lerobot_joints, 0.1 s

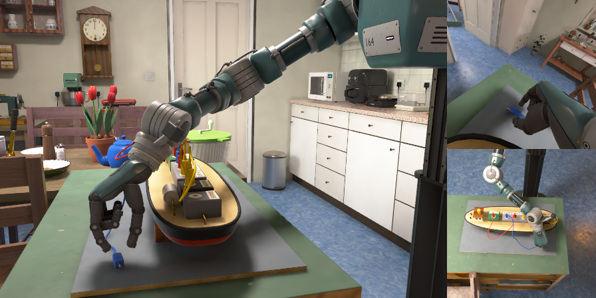R joints 57 11 -83 68 39 -43 56, 605 141 867, -7 24 -97, 95 31 0, 13, tips 15 27 125, 15 67 125, 6 43 74, -10 40 66, -22 39 59. Torso joints 805. Camera 496 734 1136, -11 -98 -19, -99 11 0
{"j1.pos": 57.5, "j2.pos": 10.7, "j3.pos": -83.3, "j4.pos": 68.5, "j5.pos": 38.8, "j6.pos": -43.4, "j7.pos": 56.5, "grip.pos": 14, "thumb_x.pos": 14.9, "thumb_y.pos": 26.7, "thumb_z.pos": 124.7, "index_x.pos": 14.8, "index_y.pos": 66.7, "index_z.pos": 124.9, "middle_x.pos": 6.2, "middle_y.pos": 43.0, "middle_z.pos": 73.7, "ring_x.pos": -10.3, "ring_y.pos": 40.1, "ring_z.pos": 65.6, "little_x.pos": -21.6, "little_y.pos": 39.0, "little_z.pos": 59.3, "t1.pos": 805.1}

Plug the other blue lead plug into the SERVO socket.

{"j1.pos": 56.8, "j2.pos": 9.5, "j3.pos": -83.3, "j4.pos": 65.8, "j5.pos": 38.6, "j6.pos": -42.1, "j7.pos": 56.1, "grip.pos": 14, "thumb_x.pos": 15.0, "thumb_y.pos": 26.7, "thumb_z.pos": 124.7, "index_x.pos": 15.1, "index_y.pos": 66.7, "index_z.pos": 124.9, "middle_x.pos": 5.8, "middle_y.pos": 43.5, "middle_z.pos": 73.3, "ring_x.pos": -10.4, "ring_y.pos": 40.3, "ring_z.pos": 65.0, "little_x.pos": -20.7, "little_y.pos": 39.5, "little_z.pos": 59.0, "t1.pos": 805.1}
